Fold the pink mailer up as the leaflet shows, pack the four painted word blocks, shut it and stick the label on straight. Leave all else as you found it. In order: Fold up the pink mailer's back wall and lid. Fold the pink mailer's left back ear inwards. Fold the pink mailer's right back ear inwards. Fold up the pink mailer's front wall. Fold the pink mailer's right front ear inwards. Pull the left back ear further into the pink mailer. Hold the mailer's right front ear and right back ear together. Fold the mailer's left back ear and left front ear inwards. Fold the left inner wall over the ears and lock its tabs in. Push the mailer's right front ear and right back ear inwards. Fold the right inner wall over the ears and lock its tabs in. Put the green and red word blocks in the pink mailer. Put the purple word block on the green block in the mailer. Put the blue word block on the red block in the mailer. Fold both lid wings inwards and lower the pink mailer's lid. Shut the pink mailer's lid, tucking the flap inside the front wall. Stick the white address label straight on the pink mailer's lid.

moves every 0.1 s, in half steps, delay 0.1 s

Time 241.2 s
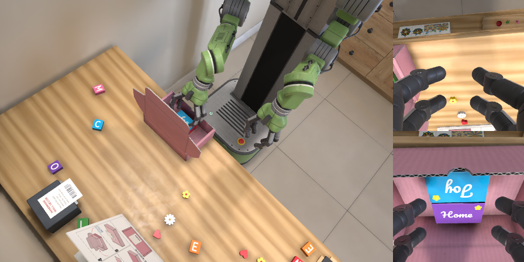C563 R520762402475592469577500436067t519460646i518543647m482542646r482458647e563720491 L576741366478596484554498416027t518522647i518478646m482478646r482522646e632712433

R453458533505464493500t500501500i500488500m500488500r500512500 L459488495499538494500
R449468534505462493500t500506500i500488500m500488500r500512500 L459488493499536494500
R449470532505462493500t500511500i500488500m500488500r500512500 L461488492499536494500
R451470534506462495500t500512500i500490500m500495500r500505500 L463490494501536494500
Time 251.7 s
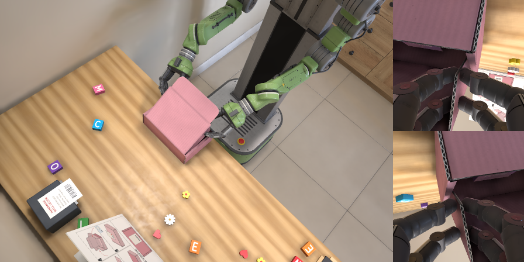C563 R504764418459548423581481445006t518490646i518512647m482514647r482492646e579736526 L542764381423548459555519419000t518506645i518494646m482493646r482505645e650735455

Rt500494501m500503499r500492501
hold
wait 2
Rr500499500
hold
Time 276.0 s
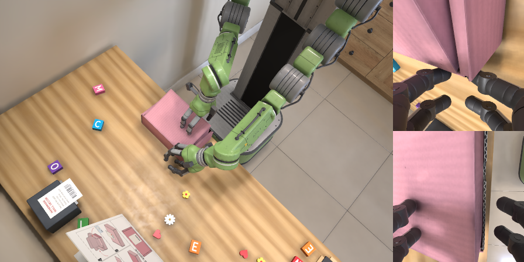C563 R533767392489599489571515569087t519447646i518550646m482550646r482447646e561714473 L512776356439577520548556432015t518516647i518484646m482484647r482516646e600706400

R505528507t500504500r500504501
R505526507502500500500t500504500
R503518506t500503500r500505501
Rr500506501
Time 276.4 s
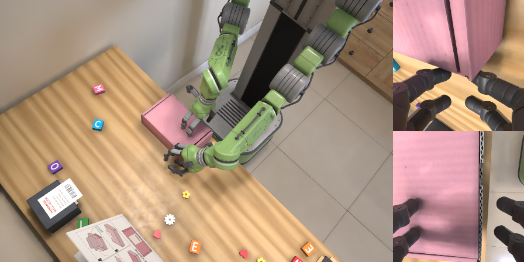C563 R533772393489599490571515569083t519451646i518550646m482550646r482446646e562715474 L512776356439577520548556432015t518516647i518484646m482484647r482516646e600706400

Rt499500500r500508501
Rt500499500
R499498506502502498500t500502500i500496500m500496500r500506500 L502490498
R488476517500508498500t500507500i500490500m500491500r500510500 L508460479500498502500
R477456527496518496500t500511500i500487500m500488500r500512500 L512432464502492504500t500504500i500497500m500497500r500503500
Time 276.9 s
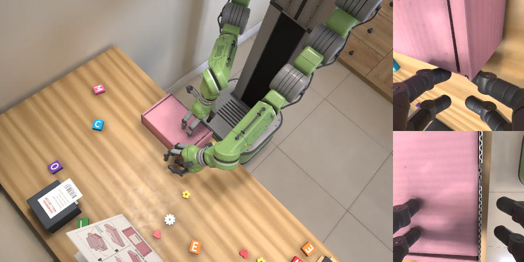C563 R532770394490599490573514567076t519454646i518546646m482546646r482451646e561715475 L512773354438576520548556432015t518516647i518484646m482484647r482516646e600705399

R467456528492526497500i500488500m500488500r500512500 L507438477505480506500t500506500i500494500m500494500r500506500
R465474526492532497500t500505500i500488500m500488500r500512500 L500462498507470509500
R463486524492536497500t500507500i500488500m500488500r500512500 L489482513509464511500t500503500
R462490522492536497500t500511500i500488500m500488500r500512500 L484488518510462513500
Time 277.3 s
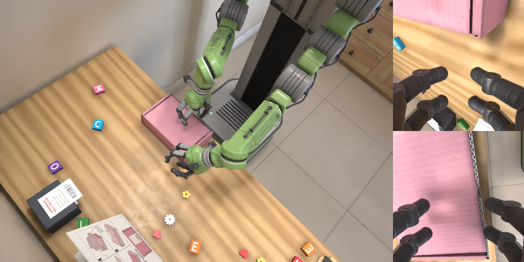C563 R526764399490599486584516552054t519462646i518533646m482533646r482464647e559715479 L513764351432573512555561443026t518521647i518479646m482479647r482521646e605709403

R462492522491536495500t500512500i500489500m500488500r500512500 L480494520510464513500
R462490520491536495500t500512500i500496500m500495500r500511500 L480498520510464513500
R464492522492536497500t500505500i500496500m500496500r500505500 L480498522510464513500
R464492522492536497500t500504500m500498500r500504500 L480498522510464513500
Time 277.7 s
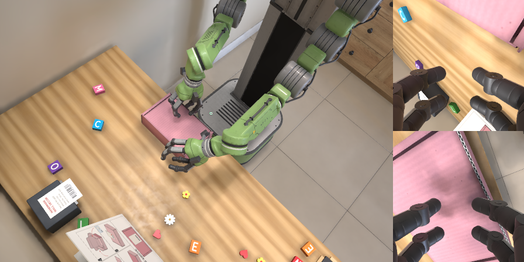C563 R518762402489598483595515527029t519477646i518522646m482522647r482478647e557715483 L508763354425566498562569463028t518522647i518478646m482478647r482522646e608716413

R464492522492536497500t500508498i500486496m500485496r500513496e489508513 L480498522510464513500
R464492520492536497500t500502500i500499500m500499500r500501500 L478498523510464513500
R464492520492534497500t500506499i500492498m500492498r500508498 L478500523508462513500
R464492522492536497500t500497501i500506502m500506502r500495502 L478498523508462513500
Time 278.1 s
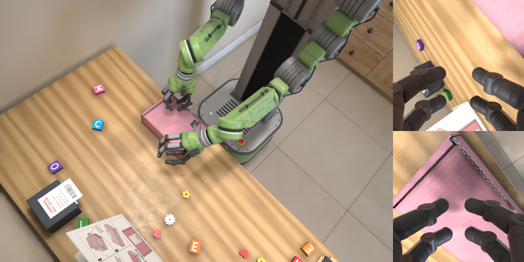C563 R509761407486597480599513497017t519483646i518515645m482515645r482484645e555716485 L503762358422559480562578488028t518522647i518478646m482478647r482522646e610721421

R464492522492536497500 L479500525510464513500
R464492522492536497500 L479498525509464511500
R464490520490536497500 L478498523509464511500
R464492522490536497500 L478500523510462513500
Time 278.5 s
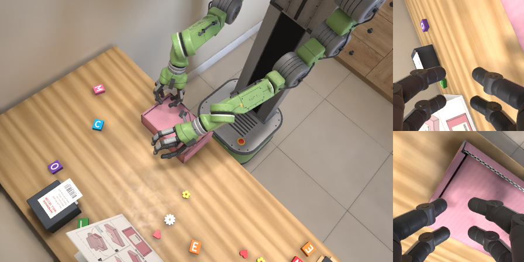C563 R501759411483596477595510471024t519480646i518520647m482519647r482481647e553716488 L498762362425555464556582509028t518522647i518478646m482478647r482522646e610722428

R464494522492534497500 L478500523508462513500
R464494522492536497500 L478498523508464513500
R466492520492536497500 L478496523510464513500
R466490520492536497500 L480498520509466511500
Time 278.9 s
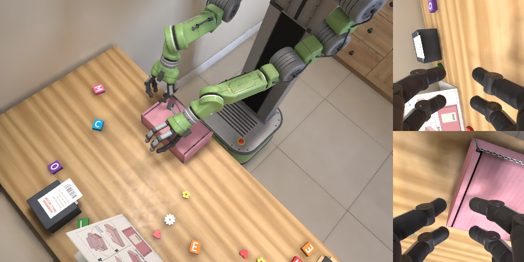C563 R494758415480595476586505449024t519480646i518520647m482520647r482481647e552716490 L494762366430551450545586525028t518522647i518478646m482478647r482522646e606722432

R466490520492536497500 L489496511505478507500
R468492518492532499500 L498498504
R481496512496520500500 L502498502500498500500
L504498500
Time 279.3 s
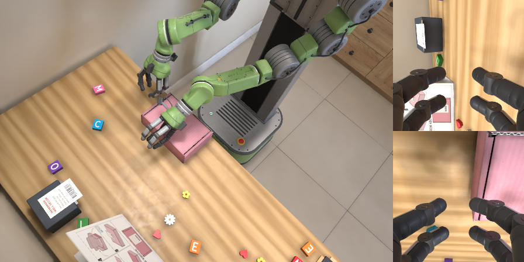C563 R487757419476594476571500430024t519480646i518520647m482520647r482481647e550716491 L492762368435550443537586534028t518522647i518478646m482478647r482522646e603722433

R504498500500500500500
R504498500
hold
hold
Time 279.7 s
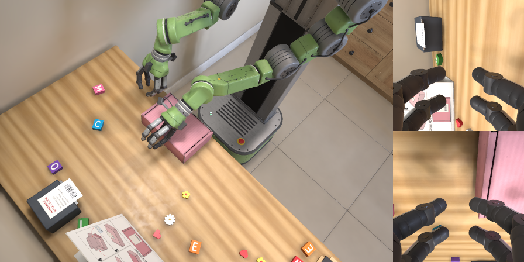C563 R487757419476594476571500430024t519480646i518520647m482520647r482481647e550715491 L492762367435550443538586534028t518522647i518478646m482478647r482522646e603722433

hold
R504498500
hold
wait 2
B503500500
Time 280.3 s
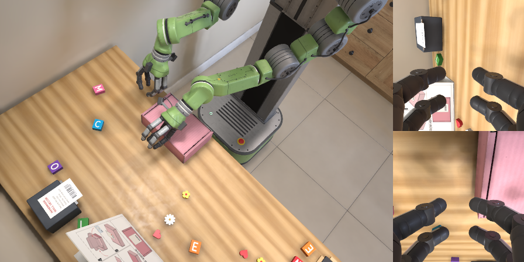C563 R487757418476594476571500430024t519480646i518520647m482520647r482481647e550715491 L492762367435550443538586534028t518522647i518478646m482478647r482522646e603722433

B510498500
B519496500
B528494501
L496504496 B536493501
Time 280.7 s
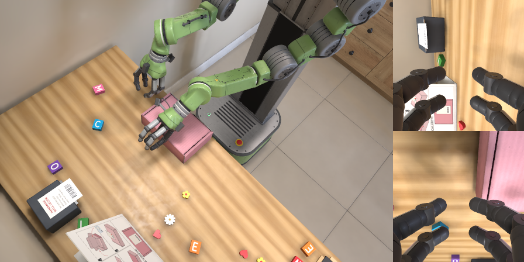C563 R480756414476594476571500430024t519480646i518520647m482520647r482481647e544715487 L485761362435550443537587533028t518522647i518478646m482478647r482522646e597722429

B543491501
B548490500
B551490501
B553490501
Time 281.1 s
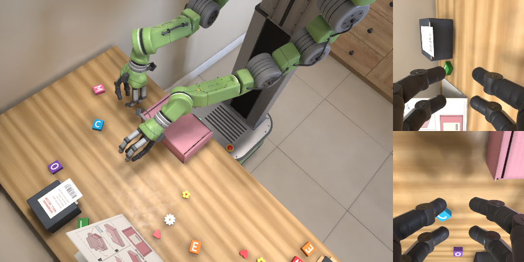C563 R462757401477594476571500430024t519480646i518520647m482520647r482481647e528715476 L467762350435550443538586534028t518522647i518478646m482478647r482522646e581722418

B552490501
B550490500
B546491500
B541492501
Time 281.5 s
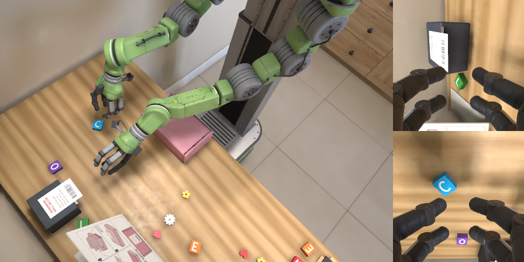C563 R445757390477594476571500430024t519480646i518520647m482520647r482481647e510715464 L450762338435551443538586534028t518522647i518478646m482478647r482522646e564722407

B534493501
B526495501
B516497500
hold
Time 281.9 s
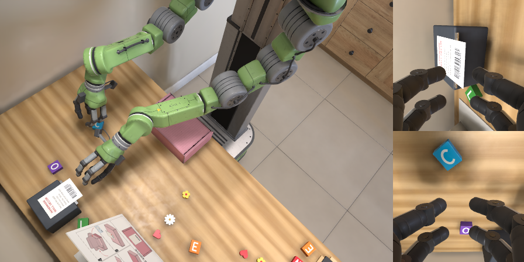C563 R437757384477594476571500430024t519480646i518520647m482520647r482481647e501715458 L442762333436551443538586534028t518522647i518478646m482478647r482522646e554722400

hold
hold
hold
hold
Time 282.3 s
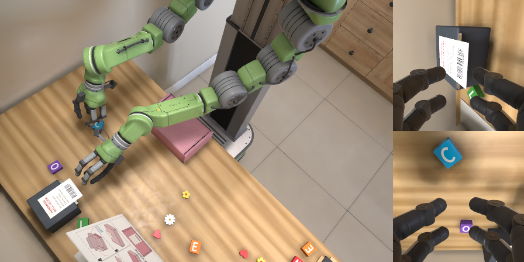C563 R438756385476594476571500430024t519480646i518520647m482520647r482481647e500715458 L443761334435550443537587534028t518522647i518478646m482478647r482522646e554722400

hold
hold
hold
hold
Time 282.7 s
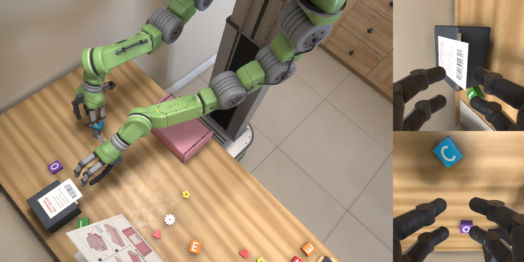C563 R437757384477594476571500430024t519480646i518520647m482520647r482481647e500715457 L442762333436551443537586534028t518522647i518478646m482478647r482522646e554722400

L492522499m500501500
L479548492498502500500t500496499i500505499m500506498r500495499
L465546480t500499500i500501500m500501500r500499500
L458526470
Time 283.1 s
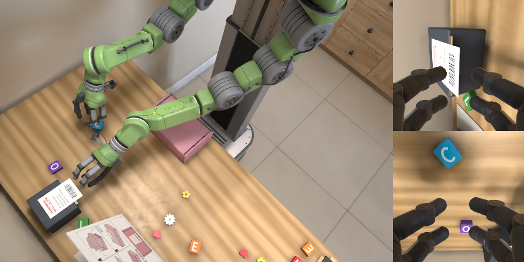C563 R438757384477594476571500430024t519480646i518520647m482520647r482481647e500715457 L437770330435550443538587533024t518520646i518480646m482481646r482520646e548721397

L465508472
L480502482
L493496493
hold
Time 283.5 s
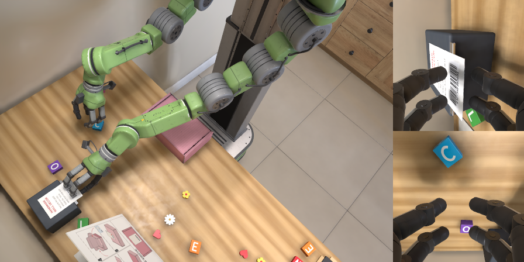C563 R437757384477594476571500430024t519480646i518520647m482520647r482481647e500715458 L433771326435550443538587533025t518521647i518480646m482480647r482521646e541717393

hold
Lt500497500i500502500m500503500r500498500
Lt500495500i500504500m500505500r500496500
Lt500495500m500505500r500496500
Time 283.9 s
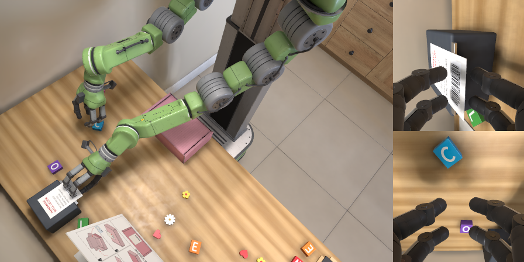C563 R437757384477594476571500430024t519480646i518520647m482520647r482481647e500715457 L433771327435550443538587533019t518517647i518482646m482483647r482518646e541717393

Lt500495500i500504500m500505500r500496500
Lt500495500i500504500m500505500r500496500
Lt500495500i500504500m500505500r500496500
Lt500495500i500504500m500506500r500496500
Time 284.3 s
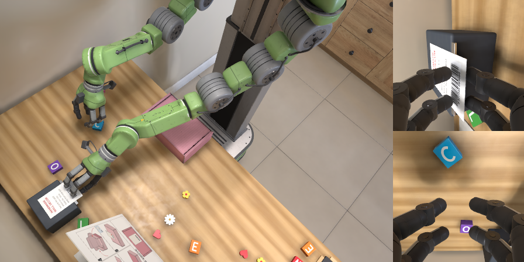C563 R438757384477594476571500430024t519480646i518520647m482520647r482481647e500715458 L433770327435550443538587533008t518511647i518486646m482488647r482514646e541717393

Lt500495500i500504500m500506500r500496500
Lt500495500i500504500m500506500r500496500
Lt500496500i500504500r500496500
Lt500500499i500504500m500501499r500496500
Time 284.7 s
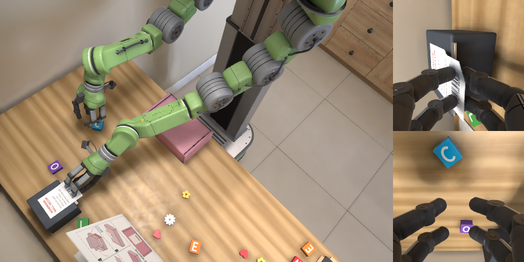C563 R438757384477594476571500430024t519480646i518520647m482520647r482481647e500715457 L433770327435550443538587533001t518507647i518490647m482492648r482510646e541717393

Lt500500499i500499500r500495500
Li500499500r500495500
Lt500490496i500513494m500516493r500489495
Lt500482491i500526486m500528485r500477486
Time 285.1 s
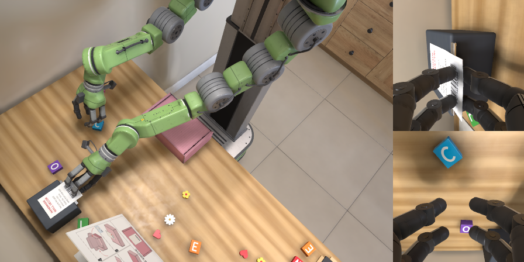C563 R438757384477594476571500430024t519480646i518520647m482520647r482481647e500715457 L433770327435550443538587533000t518505646i518492646m482492647r482506646e541717393

Lt500477486i500534479m500537476r500468478
Li500531480
Li500530481
Lr500471480
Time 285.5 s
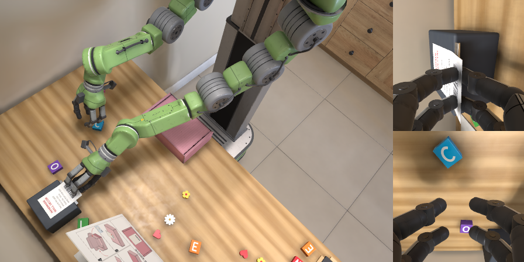C563 R438757384477594476571500430024t519480646i518520647m482520647r482481647e500715457 L433770326435549443537587532000t518504645i518494645m482494646r482505645e541717393

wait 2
L506460503
L511414507
L522390520
L532396533
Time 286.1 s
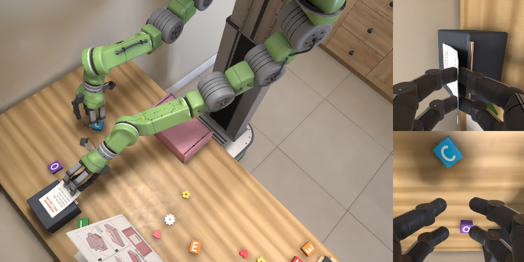C563 R437757384477594476571500430024t519480646i518520647m482520647r482481647e500715458 L433759327435550443538587533000t518503645i518493645m482494646r482504645e546716396

L550428555500498500500
L565462573500496500500
L572490582500494500500
L572498584500494500500
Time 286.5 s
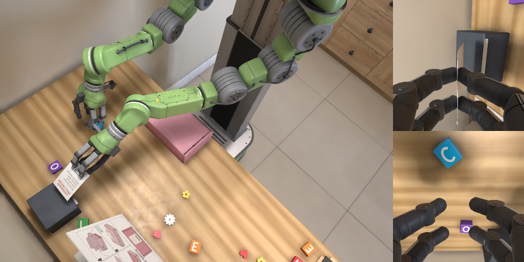C563 R438757384477594476571500430024t519480646i518520647m482520647r482481647e500715457 L445747339436550442537587533000t518503645i518493645m482494646r482504645e559720405

L574502586500494500500r500472482
L574502588
L576502588500496500500
R502500498502500500500 L574502586500494500500
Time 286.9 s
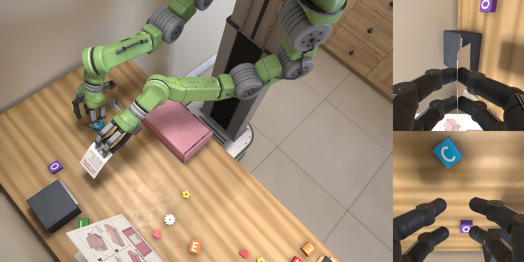C563 R438757384477594476571500430024t519480646i518520647m482520647r482481647e500715457 L460747357437550440536587535000t518503645i518493645m482495646r482504645e576725414

R504512481509500493500 L574504586
R504520467515500486500 L570504581500496500500
R503514473511500489500 L546502549500496500500
L518500518
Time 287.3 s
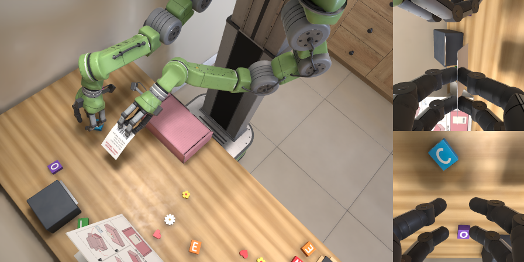C563 R438760380483597483571500430024t519480646i518520647m482520647r482481647e496711450 L475748375439550438535586536000t518503645i518493645m482495646r482504645e589727418

hold
hold
hold
hold
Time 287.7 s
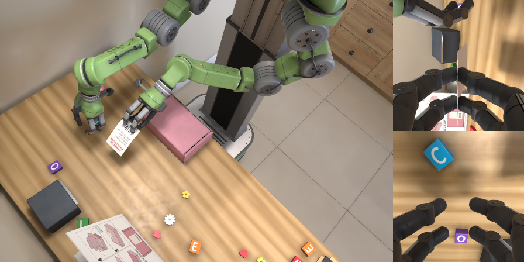C563 R438760380483597483572500430024t519480646i518520647m482520647r482481647e496711450 L475748375440550438535587536000t518503645i518493645m482495646r482504645e589727418

hold
R502500502 L500500502
hold
hold
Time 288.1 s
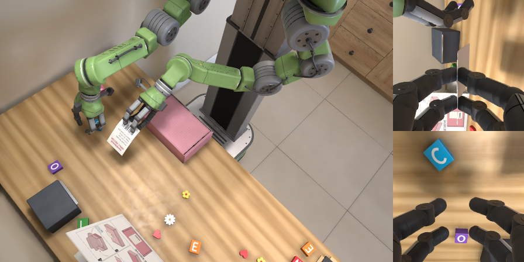C563 R438760380483597483572500430024t519480646i518520647m482520647r482481647e496711450 L475748375440550438535586536000t518503645i518493645m482495646r482504645e589727418

hold
B497501500
B487503500
R504496502 B474506499
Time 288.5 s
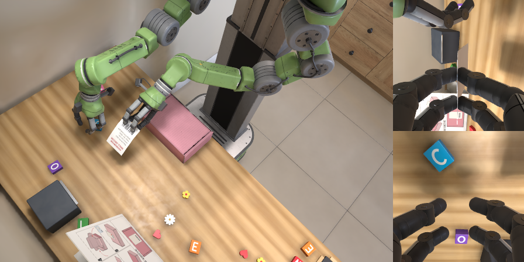C563 R439761381484597483572500430024t519480646i518520647m482520647r482481647e498711452 L476749376440551438535586536000t518503645i518493645m482495646r482504645e591727419

Li500531480r500473483 B461509499
B450511498
B442513498
B438514498
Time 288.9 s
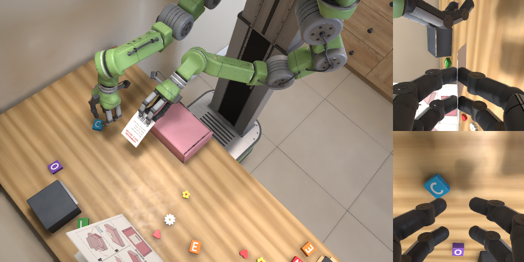C563 R460759395483597483571500430024t519480646i518520647m482520647r482481647e515711463 L496748390439550438535587536000t518503645i518493645m482495646r482505645e608727429

B438514499
B441513499
B448511499
B458509498
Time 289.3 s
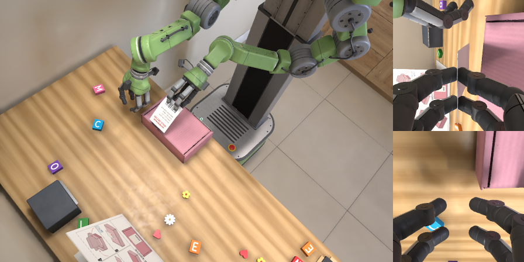C563 R478760406483597483571500430024t519480646i518520647m482520647r482481647e535711476 L515748401439550438535587536000t518503645i518493645m482495646r482505645e628727443

B471506499
B485504500
hold
hold
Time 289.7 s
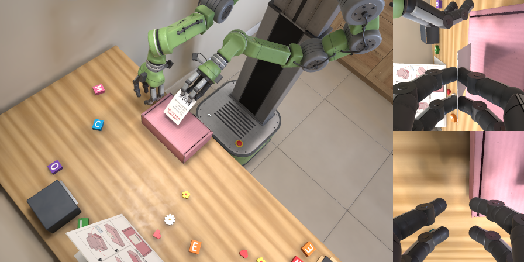C563 R485759411483597483571500429024t519480646i518520647m482520647r482481647e543711481 L521748406439550439535587536000t518503645i518493645m482495646r482505645e636727447

hold
hold
hold
L509494507
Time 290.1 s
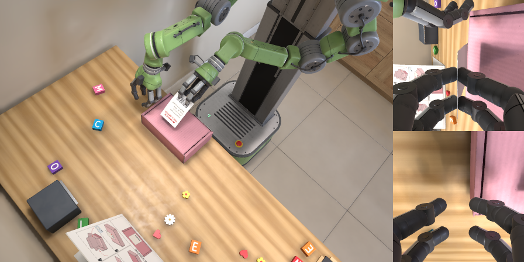C563 R484760411483597483571500429024t519480646i518520647m482520647r482481647e543711481 L521748405439550439535586536000t518503645i518493645m482495646r482505645e636727447

hold
hold
Lm500534476r500474484
hold
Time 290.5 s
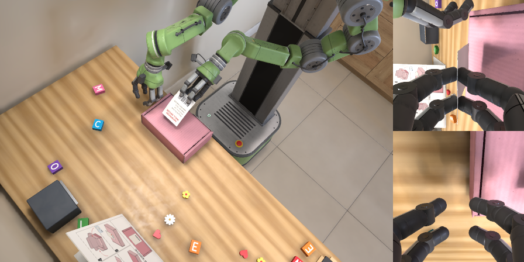C563 R484760410483597483571500429024t519480646i518520647m482520647r482481647e542711480 L521748405439550439535586536000t518503645i518493645m482495646r482505645e636727447

L500500500t500481489i500528482m500532479r500477487
L491508491t500484491i500524486m500527483r500482490
L480518480t500487493i500521489m500524486r500485493
L477530476t500489494i500518490m500521488r500487494
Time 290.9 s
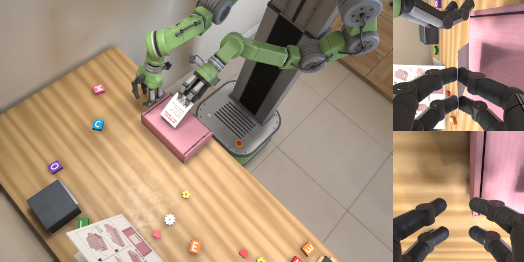C563 R484760411483597483571500429024t519480646i518520647m482520647r482481647e543711481 L518750403439550438535586536000t518504645i518493645m482495646r482506645e633727446

L480532480500498500500t500490495i500516492m500519490r500489495
L491526489i500515493m500518491r500490496
R504498498 L500516498t500491496i500514493m500516491r500491496
R516500482504500496500 L509520507m500515492r500491497
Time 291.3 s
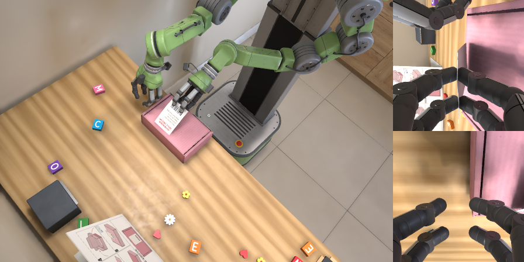C563 R484760410483597483571500429024t519480646i518520647m482520647r482481647e543711480 L515756400440550438535586536000t518504645i518493646m482495646r482507646e630728446

R526502465507500493500 L511522511t500492496i500513494
R529502454509498491500 L513526511r500491497
R529504452509498491500 L511528509m500514493
R529504452509500491500 L509530507
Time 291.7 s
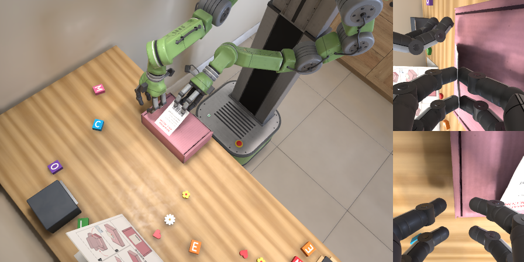C563 R490761401490599490571500430024t519480646i518520647m482520647r482481647e540706472 L518762402440550438535586536000t518504645i518493646m482495646r482507646e632730446

R533504454509500491500 L507526507i500512494r500490496
R544504449509500489500 L505516506
R552510446509498489500 Lt500492497
R543526457507498493500 Lr500491496
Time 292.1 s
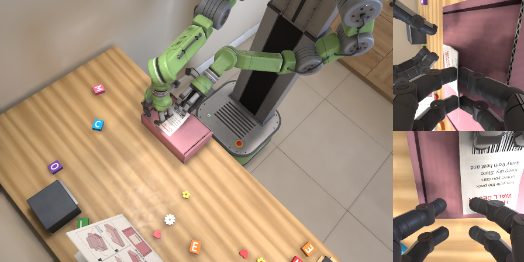C563 R498763391497600497572500430024t519480646i518520647m482520647r482481647e539698460 L518765403440550438535587536000t518504645i518493646m482495646r482507646e633730446

R529542475506500495500
R517542490
R506528497 Lt500495498i500509496m500510496r500493498
R502520504 Lt500499499i500503499m500503499r500498499
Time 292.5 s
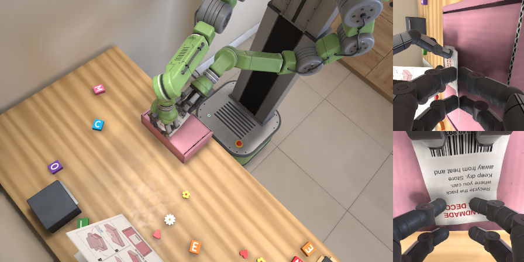C563 R502769387498600499572501430024t519479646i518519646m482519646r482480646e539696455 L518765403440550438535587536000t518505646i518492646m482495647r482507646e633730446

Lt500500499i500499500m500499500r500501500
Lt500501500i500498500r500501500
Rt500501501m500502501 Lt500501500i500497500m500498500r500502500
Lt500502500i500497500m500498500r500503500
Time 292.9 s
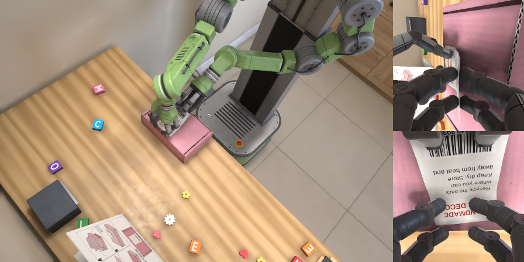C563 R502769387498600499572500430024t519479646i518520646m482519646r482480646e539696455 L518765403440550438535587536000t518506646i518491646m482493647r482508646e633730446

Ri500501501m500503501r500499501 Lt500507500i500494500m500492500r500507500
Lt500514500i500489501m500487500r500514500
Rt499501500r500499500 Lt500515499r500515500
Rm500503501 Lt500512499i500495501r500513500
